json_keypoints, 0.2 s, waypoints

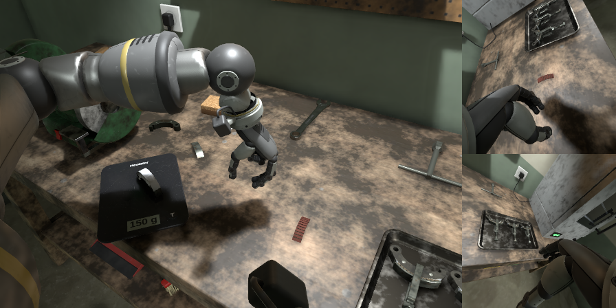R 519 47 215, 0 0 -100, 100 0 0, 81, tips 13 -10 103, 18 89 104, 3 90 105, -11 90 102, -24 88 86. L 487 456 92, -40 9 -91, -89 19 41, 30, tips 13 -18 104, 20 -61 105, 6 -61 105, -8 -34 55, -18 -33 50. Camera 400 34 497, 12 77 -63, 98 -19 -5
{"right": {"points": [519.1, 47.2, 335.1, 468.8, 47.3, 215.1, 569.4, 47.2, 215.1], "thumb": [12.5, -10.3, 103.3], "index": [17.8, 89.0, 104.3], "middle": [3.3, 89.6, 105.3], "ring": [-10.6, 89.9, 102.2], "little": [-23.7, 87.8, 85.8]}, "left": {"points": [535.2, 446.2, 201.2, 465.1, 461.3, 101.9, 509.6, 451.6, 81.5], "thumb": [12.5, -18.4, 104.5], "index": [19.7, -61.1, 105.0], "middle": [5.6, -60.7, 105.0], "ring": [-8.1, -34.0, 55.3], "little": [-17.8, -32.6, 49.9]}}

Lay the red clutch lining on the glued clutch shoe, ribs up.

{"right": {"points": [519.3, 47.2, 335.0, 469.0, 47.2, 215.0, 569.6, 47.1, 215.0]}, "left": {"points": [546.8, 425.5, 205.2, 489.7, 444.6, 98.4, 534.8, 429.0, 83.3], "thumb": [12.7, -18.1, 104.5], "index": [19.8, -60.9, 105.0], "middle": [5.6, -60.6, 105.0], "ring": [-8.2, -34.0, 55.2], "little": [-17.4, -32.7, 49.3]}}
